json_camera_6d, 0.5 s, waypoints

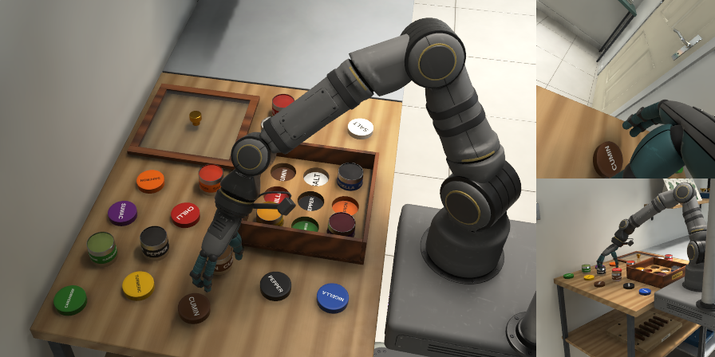R -78 156 1192, 2 70 71, -65 55 -52, 70, tips 12 -2 105, 18 81 106, 3 80 105. Base. Camera 1887, -1 -70 -72
{"arm": {"position": [-0.078, 0.156, 1.192], "rotation": [0.758, 0.456, -0.467, -0.652, 0.550, -0.521], "gripper": 0.070, "thumb": [0.012, -0.002, 0.105], "index": [0.018, 0.081, 0.106], "middle": [0.003, 0.080, 0.105]}, "base": [0.000, 0.000, 0.000]}

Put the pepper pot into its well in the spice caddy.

{"arm": {"position": [-0.076, 0.155, 1.191], "rotation": [0.758, 0.457, -0.466, -0.653, 0.548, -0.523], "gripper": 0.070, "thumb": [0.013, -0.003, 0.105], "index": [0.018, 0.081, 0.106], "middle": [0.003, 0.081, 0.105]}, "base": [0.010, 0.003, 0.018]}
